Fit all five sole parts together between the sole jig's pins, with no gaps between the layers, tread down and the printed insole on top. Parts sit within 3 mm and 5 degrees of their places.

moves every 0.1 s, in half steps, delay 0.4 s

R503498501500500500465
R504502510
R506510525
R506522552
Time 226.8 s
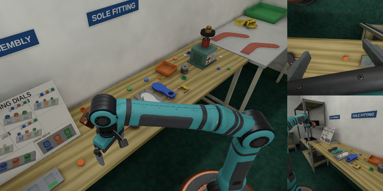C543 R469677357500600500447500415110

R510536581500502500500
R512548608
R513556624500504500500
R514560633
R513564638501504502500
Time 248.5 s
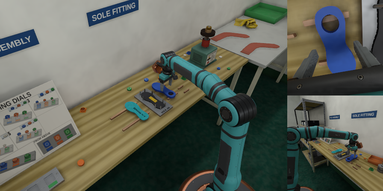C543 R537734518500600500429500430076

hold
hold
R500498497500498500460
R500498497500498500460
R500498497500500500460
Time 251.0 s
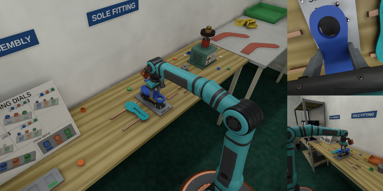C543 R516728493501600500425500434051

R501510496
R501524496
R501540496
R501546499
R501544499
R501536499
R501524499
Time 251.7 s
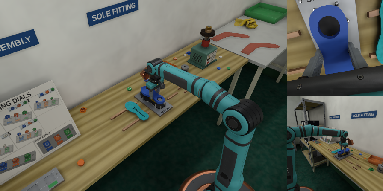C543 R516730493500600500425500434051

R500514497
hold
R500502497500500500512
hold
hold
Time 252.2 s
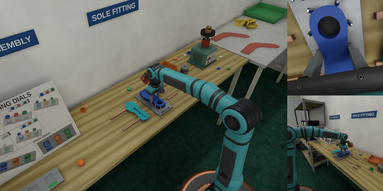C543 R516739493500600500425500434051

hold
hold
hold
R503480497
R501458496501502501500
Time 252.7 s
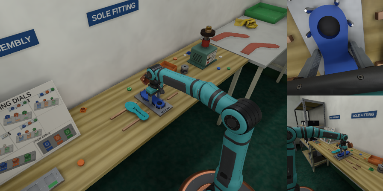C543 R516740493500600500425500434063

R494428489501504501500
R483406477501508501496
R463408457500516500500
R445426435500524500500
R425454412500534500500
R409476395500540500500
R401488384500544500500
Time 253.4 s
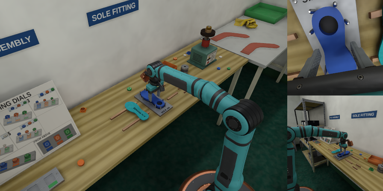C543 R515732492500600500424500435063

R397496382499546502500
R397498380499548502500
R397500381499548502500
R397500380499548502500
R396500379499546502500
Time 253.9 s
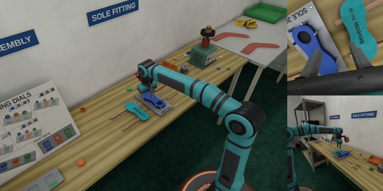C543 R502723477500600501412501452059

R396500379498546501500
R396500379498546500500
R396500380498548500500
R397500381500548500500
R396500380500546502500
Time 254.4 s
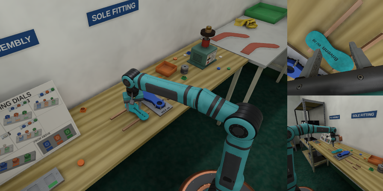C543 R482723455500600501402500481059

R398500380498546502500
R398500380498546502500
R396500381498548500500
R398500381498548500500
R397500382498546501500
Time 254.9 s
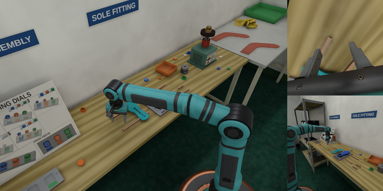C543 R462723432501600501401500512059

R397500381498546501500
R398500382498546501500
R401500385498546501500
R406500391498544501500
R419508408498536501500
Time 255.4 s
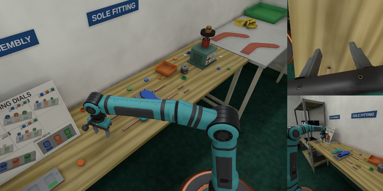C543 R442723410500600501409500542059

R438518427498528501500
R460530452499518501500
R479536473
R491528489500506500500
R499516496
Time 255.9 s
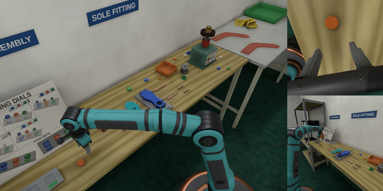C543 R423724388500600500426500567059

hold
hold
hold
hold
hold
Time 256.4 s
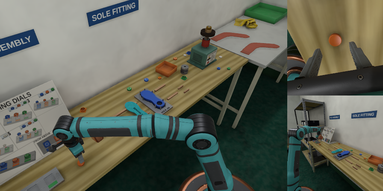C543 R418730382500600500431500573059

R503498503
R504498504
hold
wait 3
R503512500
R503530500
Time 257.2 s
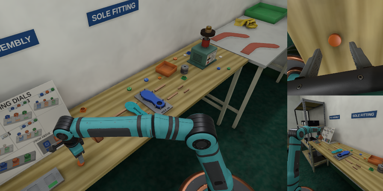C543 R418730382500600500432500573059

R503552500
R504564501
R503560503
R503546503
R501526501
hold
R503502500
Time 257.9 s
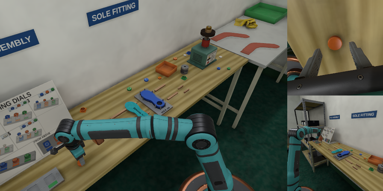C543 R418737382500600500432500573059

hold
hold
hold
R503498500499500501460
R503498500499500501460
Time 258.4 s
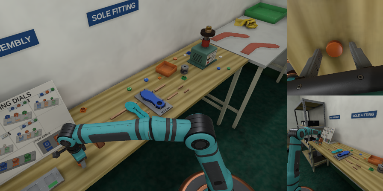C543 R418743383500600500432500573059

R503496500500500500460
R503496500500500500490
R501488501500500500490
R501472501500500500490
R504444504
R510412507
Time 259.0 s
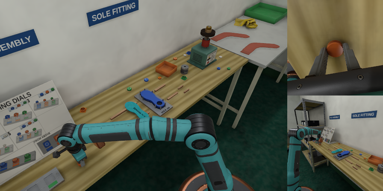C543 R418743383500600500432500573033

R526396522
R547396541
R570416566
R591446585
R603472597
